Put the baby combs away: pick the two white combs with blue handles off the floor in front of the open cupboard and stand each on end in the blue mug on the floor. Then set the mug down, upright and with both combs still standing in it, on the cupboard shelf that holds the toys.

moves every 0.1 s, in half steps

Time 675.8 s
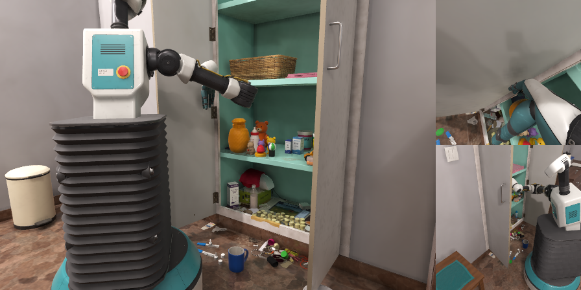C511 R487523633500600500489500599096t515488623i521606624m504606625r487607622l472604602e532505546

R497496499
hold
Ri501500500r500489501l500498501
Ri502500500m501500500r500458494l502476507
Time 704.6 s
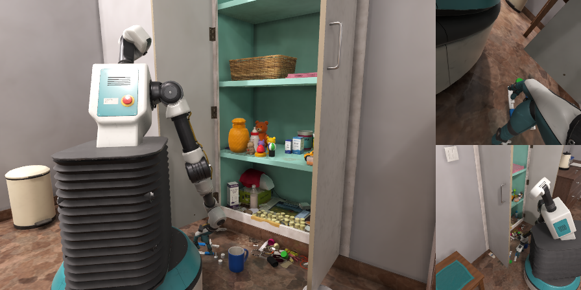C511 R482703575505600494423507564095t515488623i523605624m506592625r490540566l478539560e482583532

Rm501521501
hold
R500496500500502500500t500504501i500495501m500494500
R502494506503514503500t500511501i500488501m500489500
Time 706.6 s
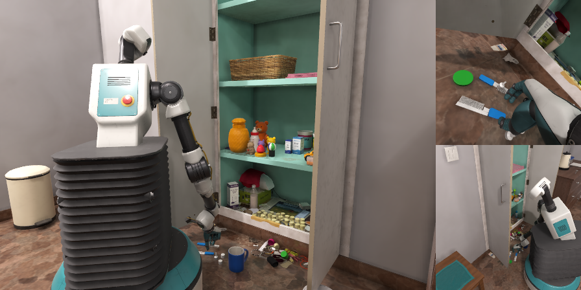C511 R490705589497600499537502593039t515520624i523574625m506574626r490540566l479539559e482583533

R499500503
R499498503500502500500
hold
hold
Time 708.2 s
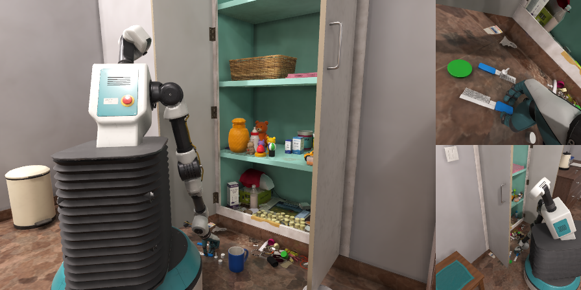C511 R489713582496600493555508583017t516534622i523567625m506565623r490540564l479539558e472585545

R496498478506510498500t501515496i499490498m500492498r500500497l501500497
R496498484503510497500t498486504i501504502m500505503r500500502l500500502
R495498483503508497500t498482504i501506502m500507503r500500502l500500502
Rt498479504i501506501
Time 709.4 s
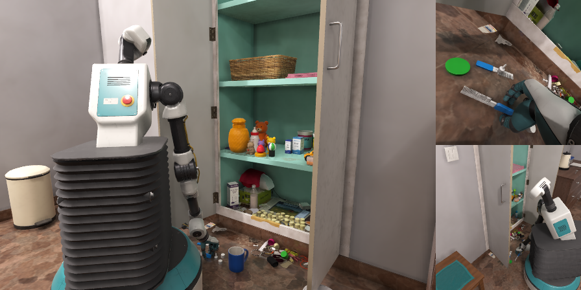C511 R488713580498600497560504580029t515525625i524569625m506569625r491540566l479539559e468586543

Rm500498500
hold
Ri499498500
hold
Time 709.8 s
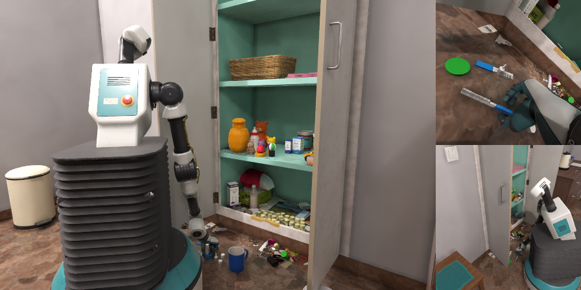C511 R488713580498600497560504580028t515525625i524569625m506568625r491540566l479539559e468586543

hold
hold
Rm500501500
Ri500498500
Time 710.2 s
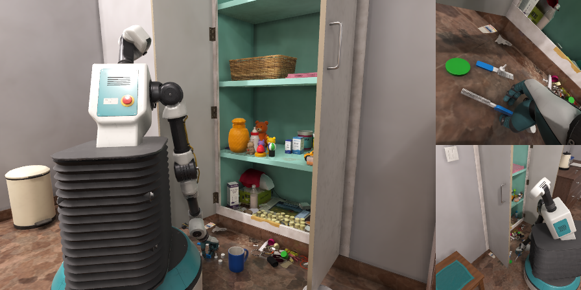C511 R488713580498600497560504580028t515525625i523569626m506568625r491540566l479539559e468586543

Rt500499500i500499500m500502500
R498496494498490501500i500500499
R497494493497482499500t500506500i500494500m500495500
R497492493497484499500t500506500i500495500m500495500
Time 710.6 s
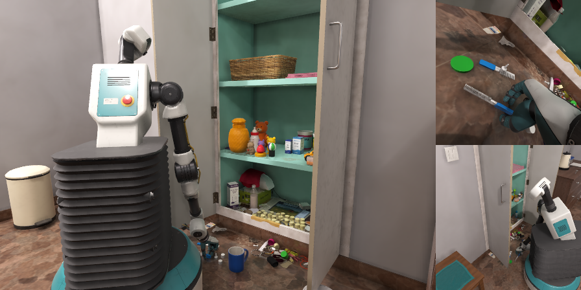C511 R488713579498600496554504584024t515527625i524566625m506567625r491540566l479539559e469586541

R499492498500492500500t500506500i500496500m500495500
R500494500t500505500i500494500m500495500
Rt500505500m500495500
Rt500505500i500495500m500495500
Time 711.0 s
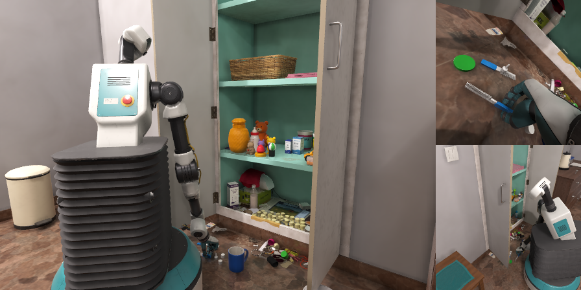C511 R488713579498600496552504585013t515533625i524560626m506561625r491540566l479539559e470586539

Rt500505500i500494500m500495500
Rt500505500i500494500m500495500
Rt500505500i500494500m500494500
Rt500503499i500498499m500498499
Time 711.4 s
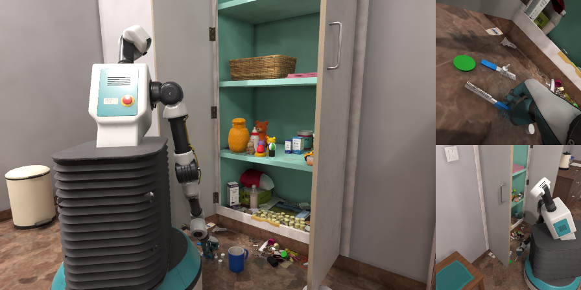C511 R488713579498600496552504585004t515536626i524555626m507556626r491540566l479539559e470586539

Rt501510496i499496497m499496497r499500499l500500499
Rt502517493i498493497m499494496r500500497l500500497
Rt502519493i498491497m499492496r500500497l501500497
Rt502517494r500500497
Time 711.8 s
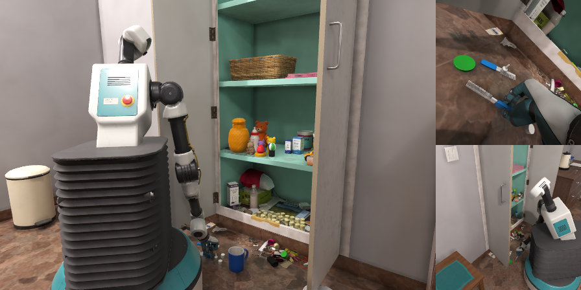C511 R488713579498600496552504585002t515538624i524555626m506556625r490540563l479539557e470586539

Ri498490496r500500497l501501498
Rl500500498
Rr500500497l500500498
Rl500500498
R500494500r500501497l500501498
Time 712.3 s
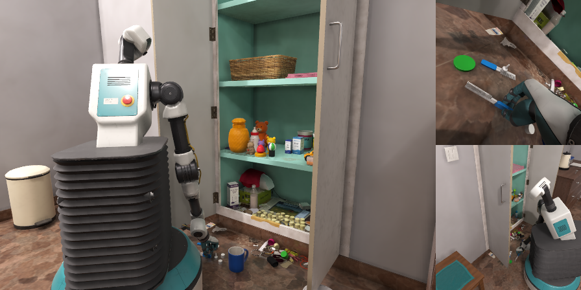C511 R488713579498600496552504585002t515538624i524554626m506556625r490540559l479540554e470586539

R501488497502498499500
R503482497504496500500
R503478497505496502500r499501498l500501499
R504474500507498502500
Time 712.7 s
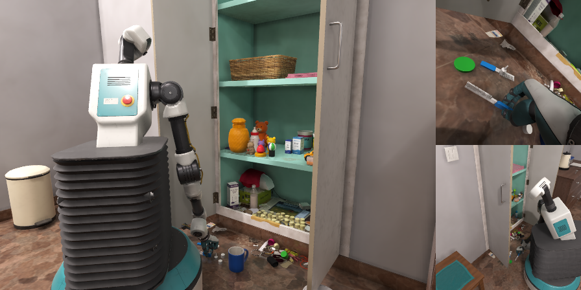C511 R488711578498600498551503586002t515538624i524554625m506556625r490541557l479541552e473585533

R504470500509498501500
R504466500509498501500r500502499l500501499
R504460500510496503500
R503464501510498503500
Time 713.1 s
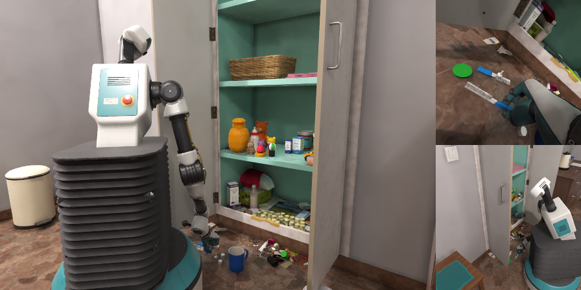C511 R489706579497600503550499587002t515538624i524554625m506556625r490543556l478542551e477583523

R500476500
hold
hold
hold
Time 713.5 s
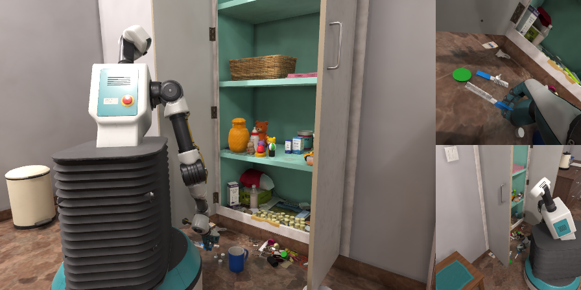C511 R489702579496600506549496587002t515538624i524554625m506556625r490543556l478542551e478582520

R515480505499504486500
R532464509496510474500
R538450504491516465500
R536446494485518463500
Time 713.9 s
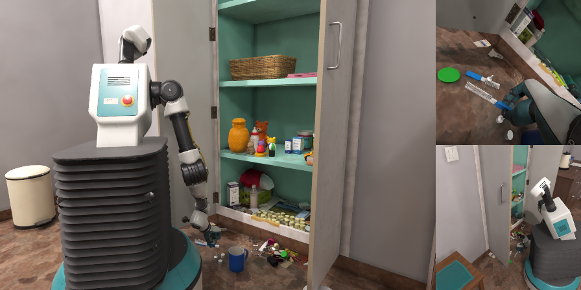C511 R494697580511599503553492584002t515538624i524554625m506556625r490543556l478542551e479581516

R533440485479520463500
R530438477475520465500
R532432472471520464500
R534430472470518462500
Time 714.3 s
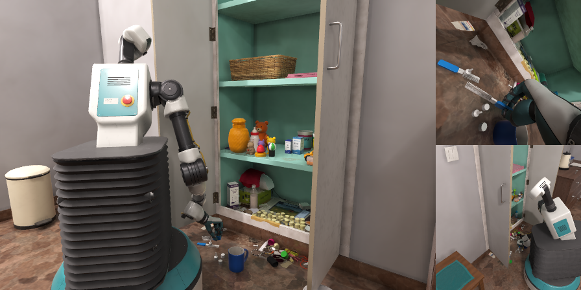C511 R501685575534593485562491578002t515538624i524554625m506556625r490543556l478542551e480579511

R537428475471518460500
R541428479473518459500
R544428481474518456500
R546430480473516455500
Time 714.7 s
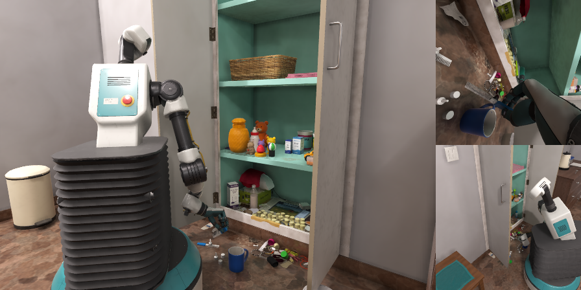C511 R510671570554576463568487572002t515538624i524554625m506556625r490543556l478542551e479579511

R542438475472512455500
R540448469470510458500
R537466464467508459500
R535482463466506462500
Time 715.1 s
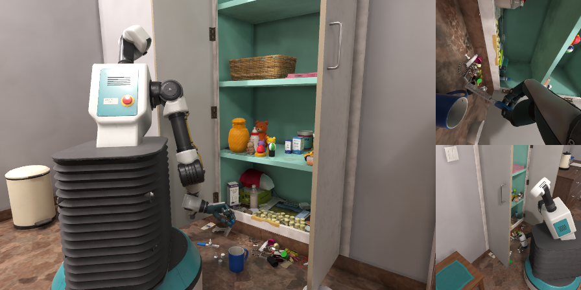C511 R519660564568549446569482570002t515538624i524554625m506556625r490543556l478542551e476581514

R532500462465500466500
R529512465468496474500
R523518465469492480500
R518518469473492485500
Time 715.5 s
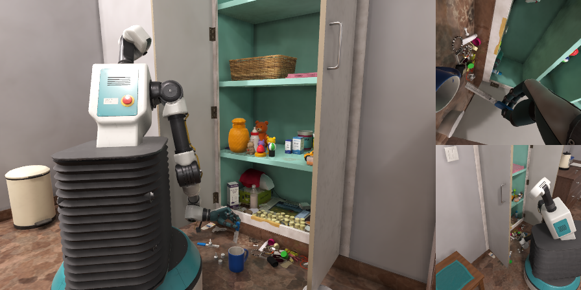C511 R525661556576521439564486575002t515538624i524554625m506556625r490543556l478542551e472584522

R512512480481494490500
R505504491
hold
hold
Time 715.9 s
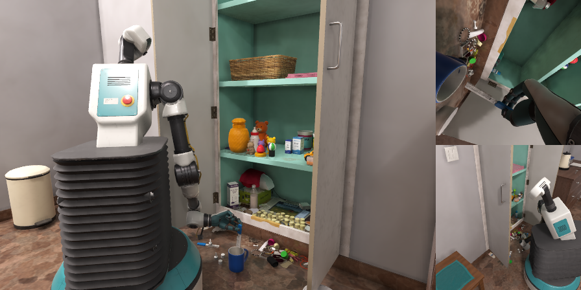C511 R527662554579513440562489578002t515538624i524554625m506556625r490543556l478542551e471585525

hold
R502516499502498506500
R504534499502494510500t501517494i497490496m500493497
R506546498501494514500
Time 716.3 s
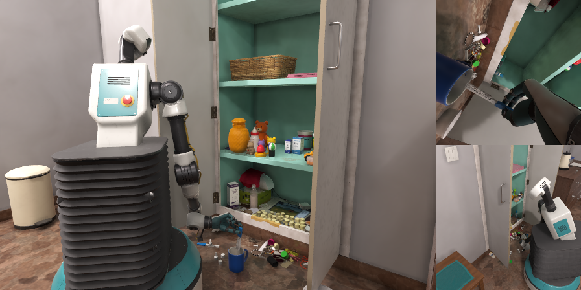C511 R528667554580516442560492579002t515538624i524554625m506556625r490543556l478542551e471585527

R504548499502494516500
R504550499503492518500
R504548500503492518500
R504544499503492518500
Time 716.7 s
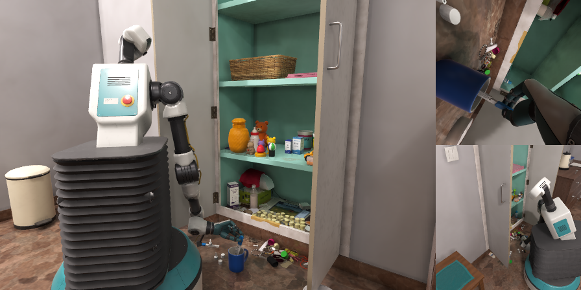C511 R528678554580527446557498582002t515538624i524554625m506556625r490543556l478542551e470586534

R504538499503494518500
R503534497503494518500
R501528497502494516500
R501524497501494513500
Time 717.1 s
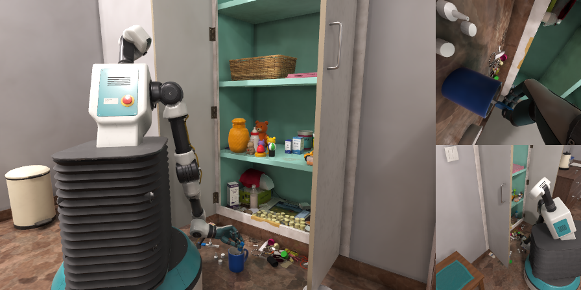C511 R529686553578536450553503585002t515538624i524554625m506556625r490543556l478542551e470586538

R501520497500496511500
R499516498502496510500
R499512496502498510500
hold
